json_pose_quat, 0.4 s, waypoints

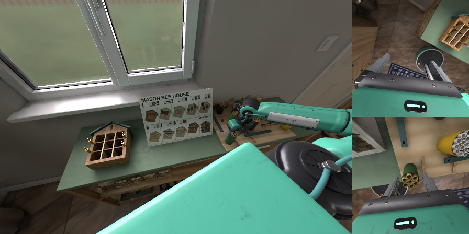R 297 -506 89, 0 0 -100, -28 -96 0, 62. L 491 505 443, 0 0 -100, 0 -100 0, 110. Base. Head -28 48. Camera 122 -38 656, 59 -32 -74, -48 -88 0
{"right": {"position": [0.297, -0.506, 0.089], "rotation": [0.001, 0.990, -0.140, 0.001], "gripper": 0.062}, "left": {"position": [0.491, 0.505, 0.443], "rotation": [0.000, -1.000, 0.000, 0.001], "gripper": 0.110}, "base": [0.000, 0.000, 0.000], "head": [-0.497, 0.835]}

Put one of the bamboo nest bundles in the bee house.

{"right": {"position": [0.297, -0.505, 0.087], "gripper": 0.038}, "left": {"position": [0.491, 0.506, 0.443], "rotation": [0.000, -1.000, 0.000, 0.000]}}
